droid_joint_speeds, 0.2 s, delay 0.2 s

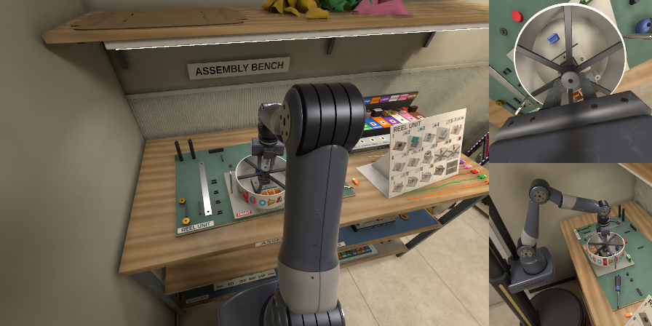R joints 10 33 81 0 66 5, 523 -77 147, 0 0 -100, -26 -97 0, 35. Torso joints 519. Base. Camera 21 133 688, 69 -18 -70, -25 -97 0

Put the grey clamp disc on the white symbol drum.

[0.00, 0.02, 0.03, 0.00, -0.05, 0.00, 0.78, 0.000, 0.000, 0.000, 0.00]
